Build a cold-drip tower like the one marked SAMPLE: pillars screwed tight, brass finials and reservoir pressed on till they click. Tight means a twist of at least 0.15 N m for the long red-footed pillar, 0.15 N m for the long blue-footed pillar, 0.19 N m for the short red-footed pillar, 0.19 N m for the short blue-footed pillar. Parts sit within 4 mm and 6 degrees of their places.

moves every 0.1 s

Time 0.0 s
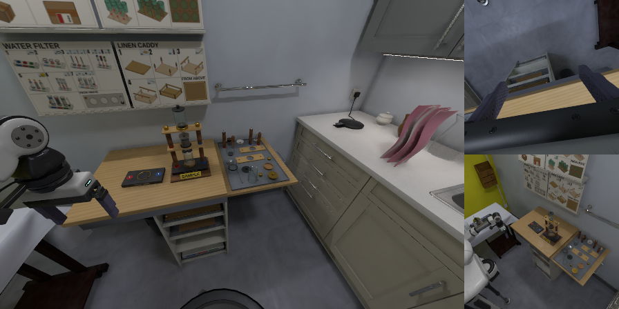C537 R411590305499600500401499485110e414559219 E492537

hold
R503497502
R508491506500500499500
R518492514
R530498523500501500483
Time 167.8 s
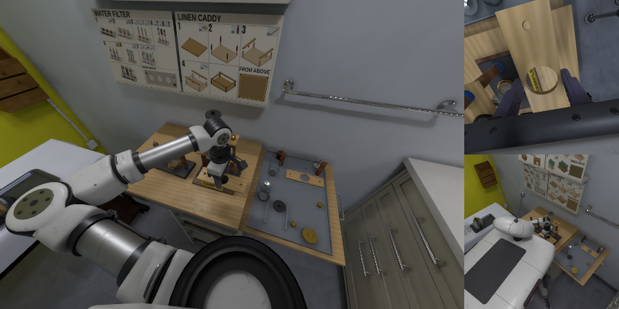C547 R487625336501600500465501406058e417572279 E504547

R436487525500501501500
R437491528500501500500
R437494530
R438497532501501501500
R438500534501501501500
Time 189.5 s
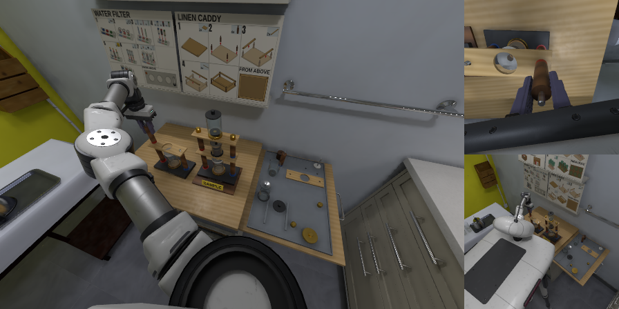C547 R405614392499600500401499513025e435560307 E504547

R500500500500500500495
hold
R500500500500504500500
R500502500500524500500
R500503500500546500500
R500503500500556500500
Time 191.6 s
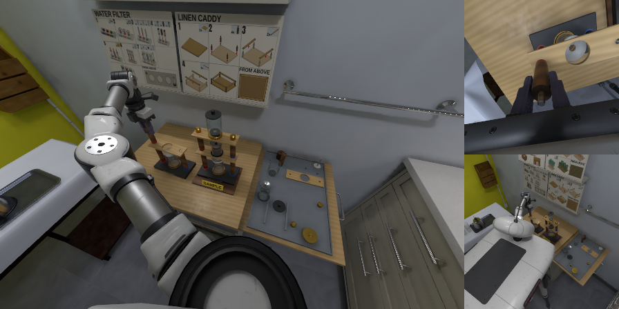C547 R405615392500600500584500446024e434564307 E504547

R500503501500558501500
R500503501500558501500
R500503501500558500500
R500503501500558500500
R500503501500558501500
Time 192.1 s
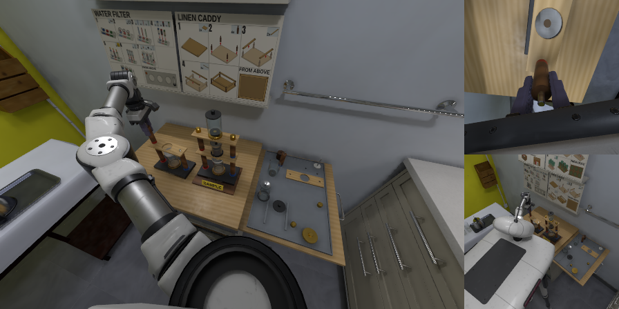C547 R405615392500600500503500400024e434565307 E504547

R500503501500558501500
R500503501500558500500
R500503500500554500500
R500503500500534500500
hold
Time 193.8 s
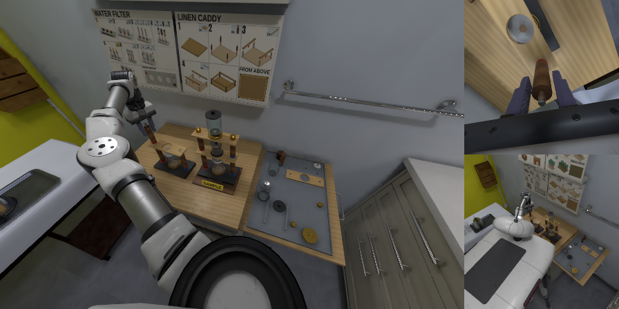C547 R405615392499600500445500416034e434565307 E504547

R500500500500443500500
R500500500500443500500
R500500500501443500500
R500500500501443500500
R500500500500442500500
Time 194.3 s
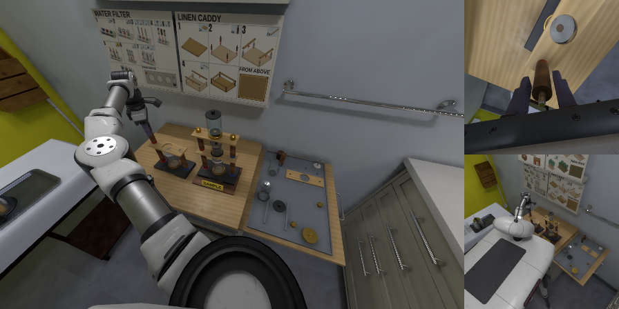C547 R405615392499600500548501412034e434564306 E504547

R500500500500442499500
R500500500500443499500
R500500500500443500500
R500500500500443500500
R500500500500443500500
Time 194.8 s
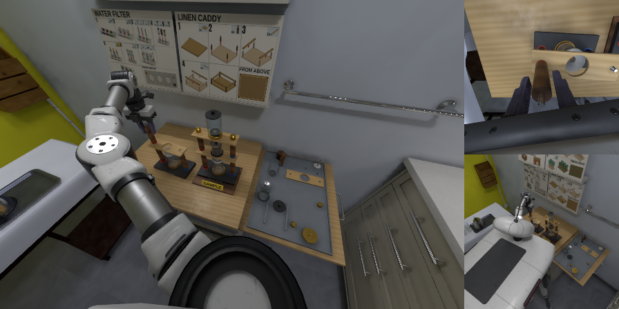C547 R405615392500600500600500501034e434564307 E504547

R500500500500443500500
R500500500500443500500
R500500500500443500500
R500500500500443500500
R500500500500443500500
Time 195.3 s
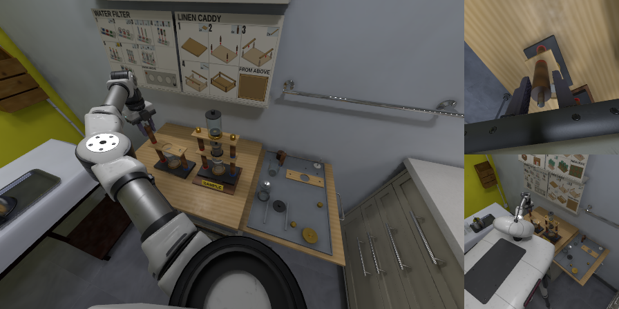C547 R405615392500600500556500583034e434563307 E504547

R500500500500443500500
R500500500500443500500
R500500500500443500500
R500500500500443500500
R500500500500443500500
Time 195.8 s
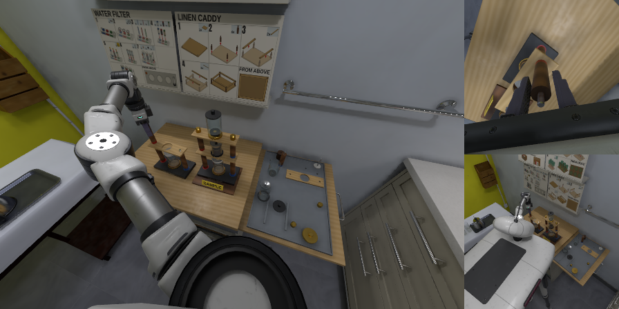C547 R405615392499600500445500583034e435562307 E504547

R500500500500443500500
R500500500500443500500
R500500500500447500495
R501500500500466500500
hold
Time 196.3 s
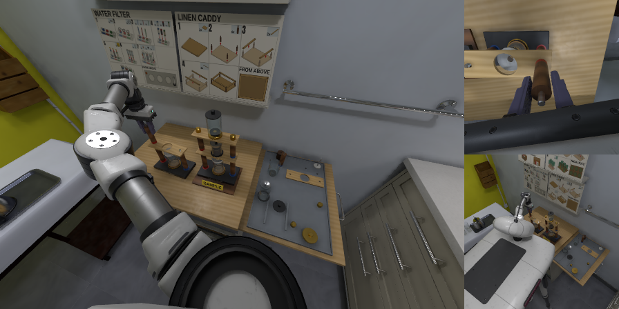C547 R405615392499600500401499515029e435561307 E504547

R500500500500498500495
hold
R500500500500501500495
hold
R500500500500500500500
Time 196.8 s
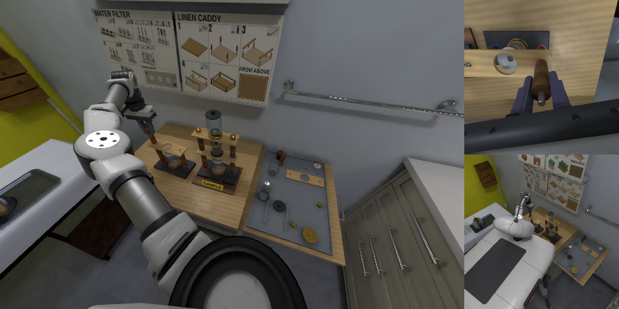C547 R405615392499600500401499515024e435561307 E504547

R500501500500504500500
R500502500500524500500
R500503500500545500500
R500503500500555500500
R500503500500558500500
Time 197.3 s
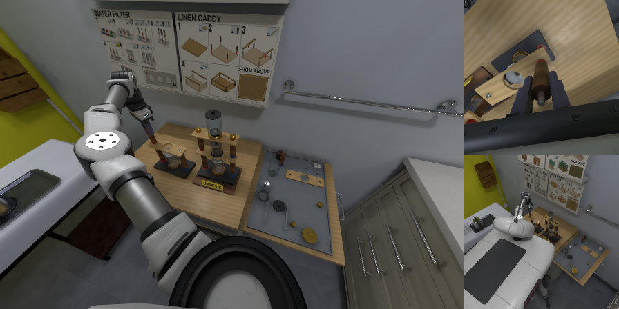C547 R405615392499600500431500573024e434561307 E504547

R499503500500558500500
R499503500500558500500
R499503501500558501500
R499503501500558501500
R499503501500557500500
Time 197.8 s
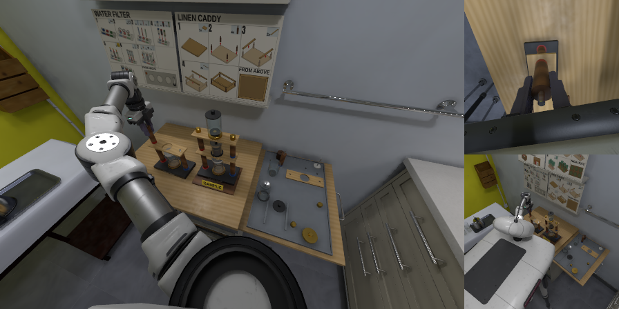C547 R405615392500600500532500595024e434563307 E504547

R499503501500557500500
R499503501500558501500
R499503501500558500500
R499503501500558500500
R500503501500558500500
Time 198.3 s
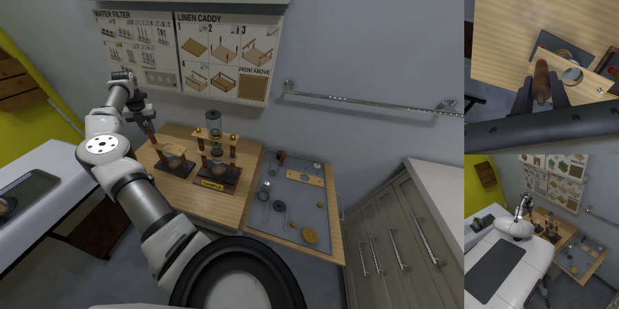C547 R405615392499600500599501517024e434564307 E504547

R500503501500558500500
R500503501500558500500
R500503501500558500500
R500503501500558500500
R500503501500558500500
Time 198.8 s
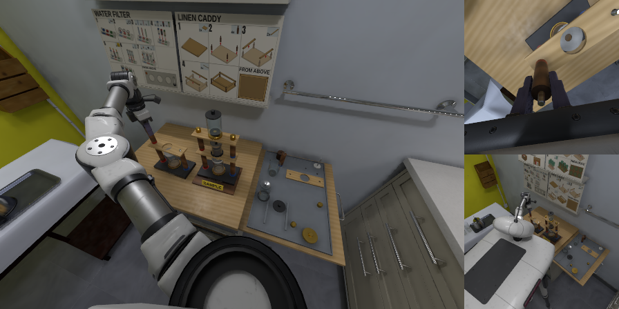C547 R405615392500600500561500421024e434564307 E504547

R500503501500558500500
R500504501500558501500
R500504501500558501500
R500503501500558500500
R501503501500558500500
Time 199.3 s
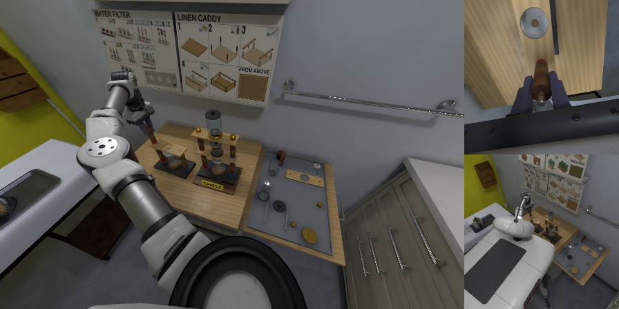C547 R405615392499600500459500409024e434565307 E504547

R501503501500558500500
R500504501500554500500
R500503500500534500500
hold
R500503500500502500500
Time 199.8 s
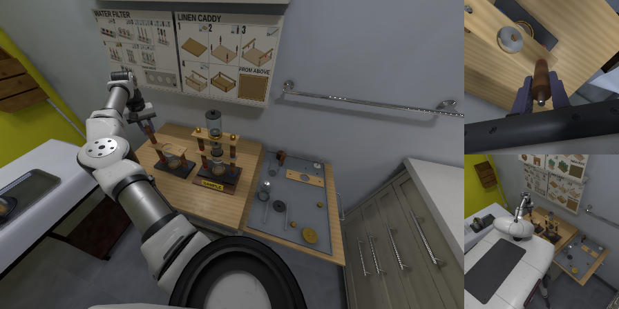C547 R405615392499600500414500450024e434565307 E504547

hold
hold
R500502501
R500501501500500500514
R500500500500500500510
hold
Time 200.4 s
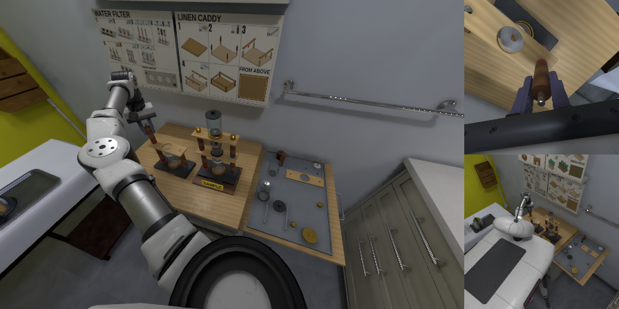C547 R405615392500600500414499450024e434565307 E504547

hold
R500500500500496500500
R500500500500476500500
R500500500500455500500
R500500500500445500500
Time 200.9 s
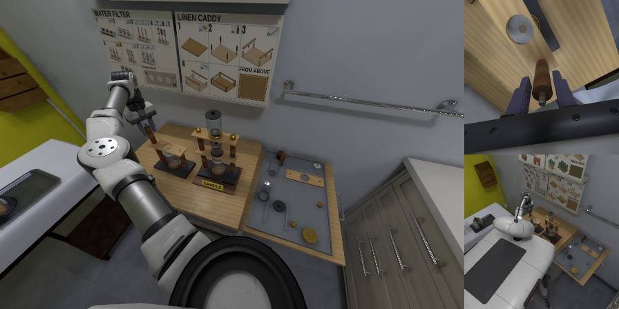C547 R405615392499600500444500417034e434565307 E504547

R500500500500443500500
R500500500500443500500
R500500500501443500500
R500500500501442500500
R500500500500442500500
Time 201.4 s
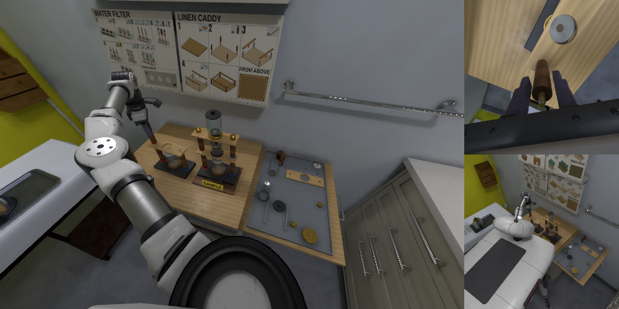C547 R405615392499600500547501412034e434565306 E504547

R500500500500443499500
R500501500500443500500
R500501500500443500500
R500500500500443500500
R500499500501443500500
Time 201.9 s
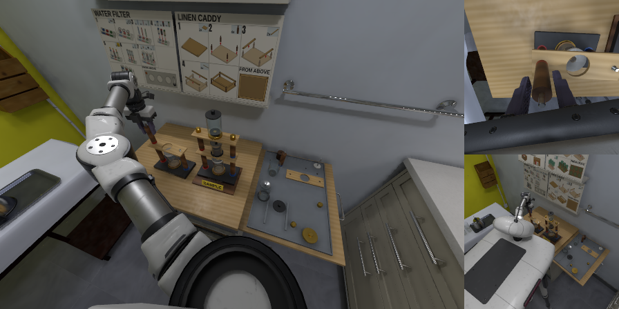C547 R405615392499600500599501489034e434564307 E504547

R500500500501443500500
R500500500500443500500
R500500500500442500500
R500500500500443500500e502494500
R500500500500443499500
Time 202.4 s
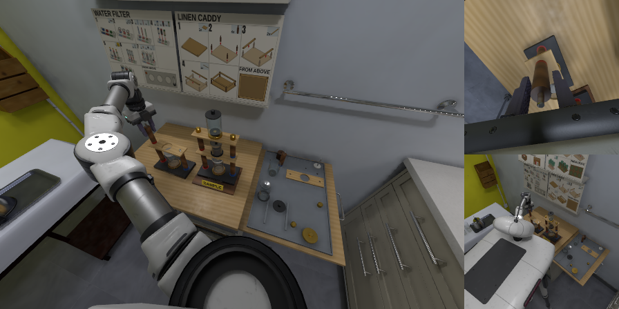C547 R405615392499600500548501588034e434562307 E504547

R500499500501443500500
R500500500500443500500
R500500500500443500500
R500500500500442500500
R500500500500443500500
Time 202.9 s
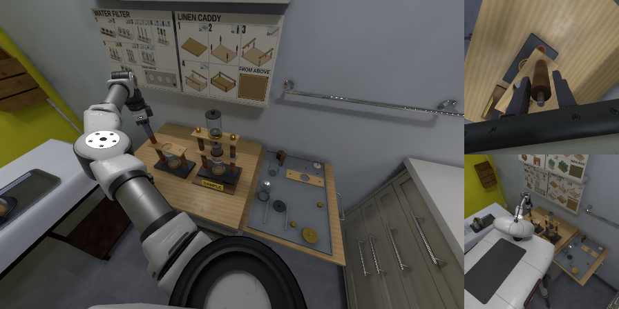C547 R405615392499600500454500589034e435561307 E504547

R500500500500443499500
R500500500500443500500
R500500500500447500495
R501500500501467500500
R500500500500488500500
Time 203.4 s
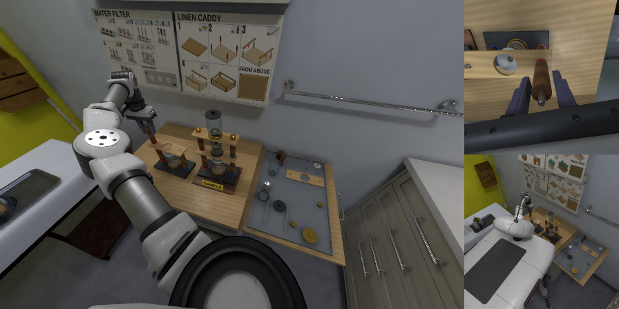C547 R405615392499600500401499516033e435560307 E504547

hold
R500501500500500500495
hold
R500500500500500500495
hold
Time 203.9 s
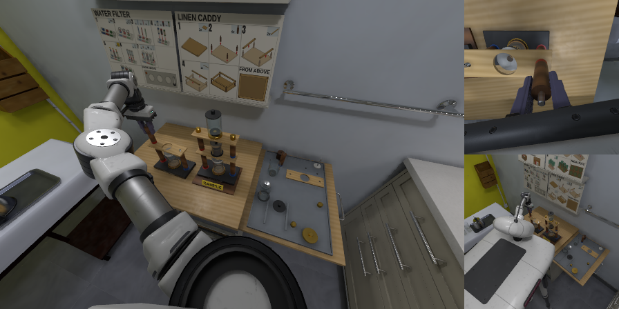C547 R405615392499600500401499515024e435560307 E504547

R500500500500504500500
R500502500500524500500
R500503500500545500500
R500503500500555500500
R500503500500558500500
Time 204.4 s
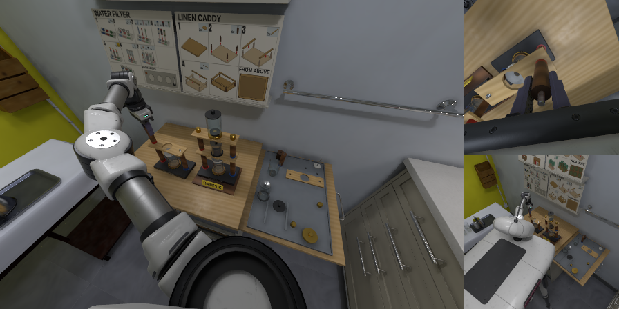C547 R405615392500600500424499565024e435560307 E504547

R500503500500558501500
R499503500500558501500
R499503501500558500500
R499503501500557501500
R499503501500557501500
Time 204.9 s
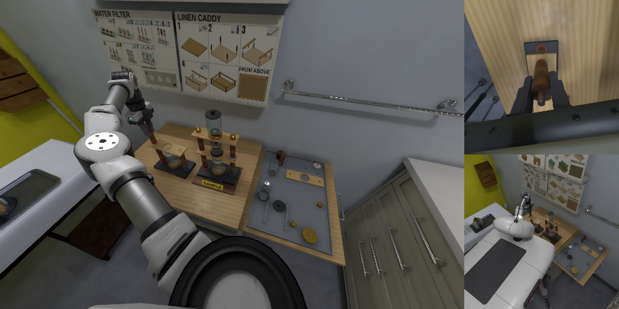C547 R405615392499600500522500598024e434562307 E504547

R499503501500558500500
R499503501500558500500
R499503501500558500500
R500503501500558500500
R500503502500558500500
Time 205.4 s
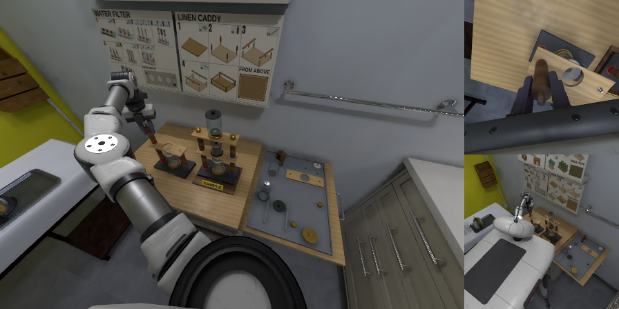C547 R405615392500600500599500516024e434563307 E504547

R500503502500558500500
R500503502500558501500
R500503502500558501500
R500503502500557500500
R500503502500557500500
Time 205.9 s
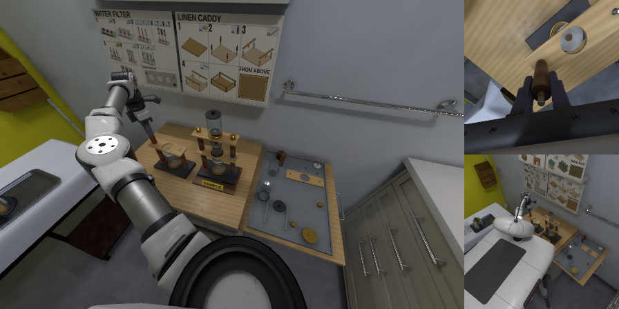C547 R405615392500600500561500421024e434564307 E504547

R501503501500558500500
R501503501500558500500
R501503501500558500500
R501503501500558501500
R501503501500558501500
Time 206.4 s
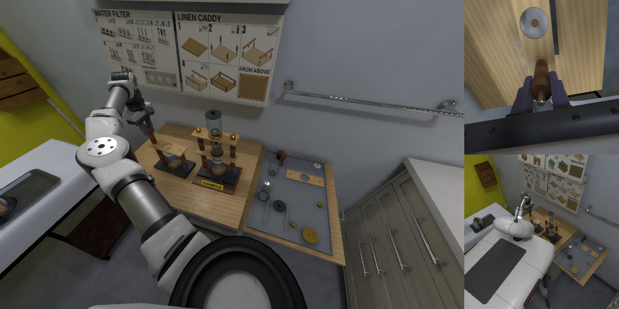C547 R405615392499600500459500409024e434565307 E504547

R501503501500558500500
R501503501500554500500
R501503501500534500500
hold
R500503500500502500500
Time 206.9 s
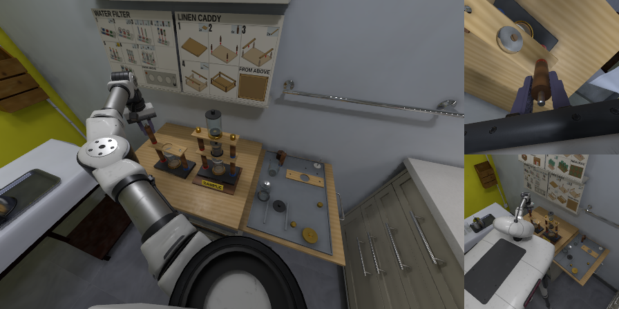C547 R405615392499600500413500450024e434565307 E504547

hold
hold
R501502500
R501501500500500500515
R500500500500500500510
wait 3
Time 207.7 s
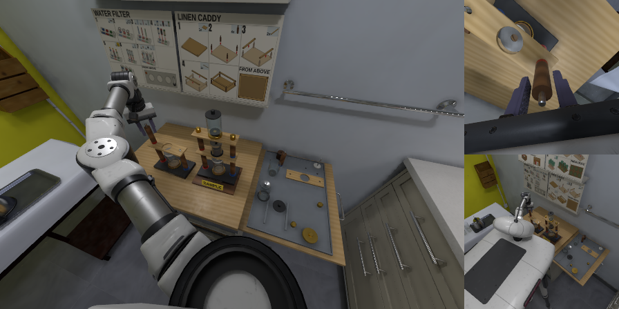C547 R405615392499600500413500450034e434565307 E504547

hold
R500500500500496500500
R500500501500476500500
R500500501500455500500
R500500500500445500500
